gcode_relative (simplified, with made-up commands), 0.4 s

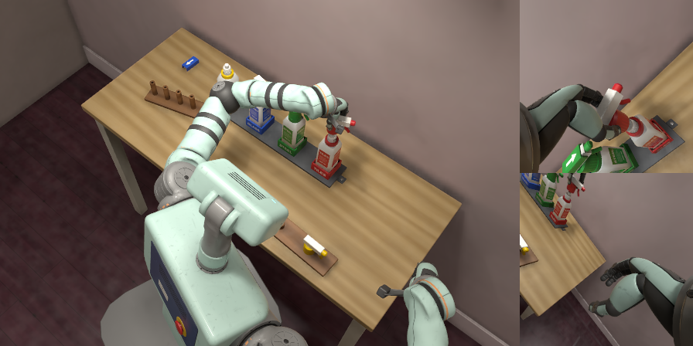R 429 -258 307, 0 0 -100, 87 50 0, 40, tips 12 13 105, 20 65 106, 6 66 105. L 567 231 244, 0 0 -100, -94 -34 0, 29, tips 12 -19 104, 20 -60 105, 5 -61 105. Base. Camera -54 -401 1385, 27 45 -85, 86 -51 0

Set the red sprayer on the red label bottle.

T1 G91 G1 X0.0 Y0.0 Z0.0 A0.0 B0.0 C0.0 S40.5
T2 G91 G1 X-0.1 Y-1.3 Z-21.1 A-0.5 B-0.1 C0.0 S13.8
